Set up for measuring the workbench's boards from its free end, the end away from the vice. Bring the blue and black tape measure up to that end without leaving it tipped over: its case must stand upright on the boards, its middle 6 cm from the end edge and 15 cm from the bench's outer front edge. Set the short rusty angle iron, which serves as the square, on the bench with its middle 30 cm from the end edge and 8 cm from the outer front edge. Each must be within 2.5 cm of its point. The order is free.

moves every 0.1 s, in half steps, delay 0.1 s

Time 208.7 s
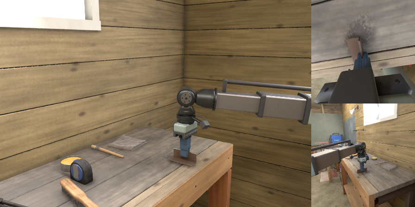C512 R525606509500600500559500581003e550550506

hold
R500502500500500500540
R500502500500500500540
R500502500500500500540
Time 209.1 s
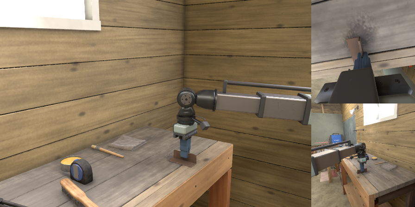C512 R525606509500600500559500581003e550550506

R500502500500500500540
R500502500500500500540
R500500500500500500540
R500498500500500500540
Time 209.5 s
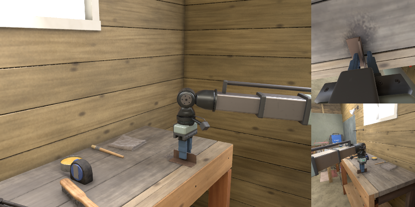C512 R525606509500600500559500581032e550551506

R500498500500500500540
R500500500
hold
hold
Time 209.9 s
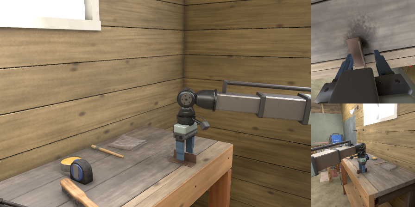C512 R525606509500600500559500581068e550551506

hold
R500496500
R500482500
R500464500
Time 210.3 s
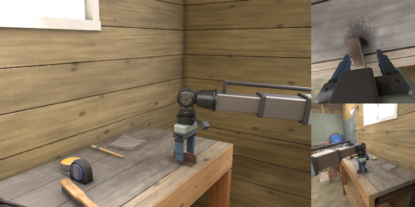C512 R525605509500600500559500581072e550549506

R498436499
R493416496
R474418489
R450434478
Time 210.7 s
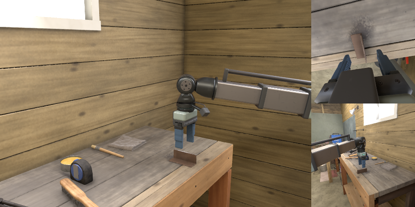C512 R523589508499600500559500581072e547536505

R423462469
R408484462
R400498460
R400500457500498500500
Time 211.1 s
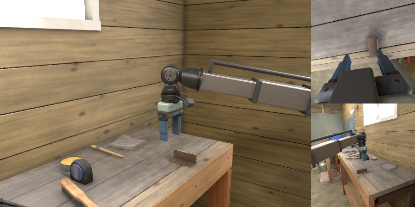C512 R505584500500600500559500581072e530531498

R397500458
R400500460500498500500
R397500458
R400500460499498502500
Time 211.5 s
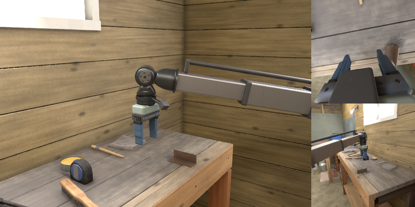C512 R484584491500600500558499582072e508531490

R400502460
R401502458500498500500
R400500460500498500500
R402498461500498500500
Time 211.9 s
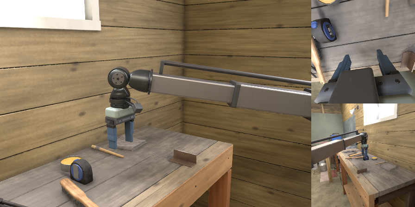C512 R462584482500600500557500582072e487530482

R403500459500498500500
R401502458500498500500
R415504466499498502500
R429506470
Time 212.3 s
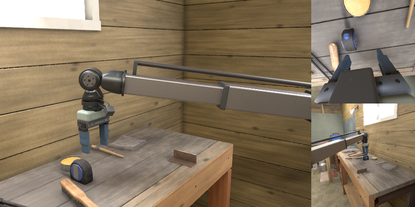C512 R443585473500600500555500583072e468530474

R456512480
R472516488
R490512496500500500500
hold
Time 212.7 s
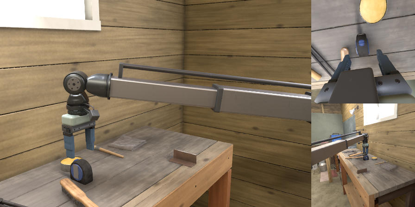C512 R436587470500600500555500583072e461533472

hold
R500500500
R500502500
R499516502500502500500
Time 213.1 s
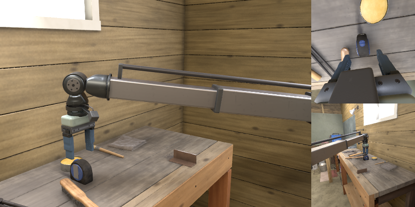C512 R436587470500600500555500583072e461533472

R501536503500504500500
R501558503500506500500
R502570501500508500500
R500568500
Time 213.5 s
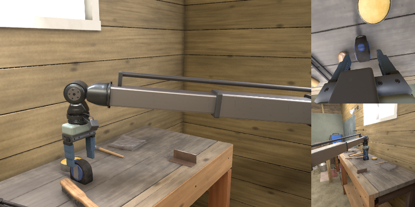C512 R436598470500600500559500581072e461543472

R500556500
R500540500
R500530500
R500512500
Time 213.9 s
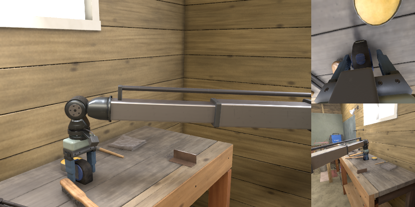C512 R436607470500600500559500581072e461551472

hold
hold
R500500500500500500460
R500500500500500500460
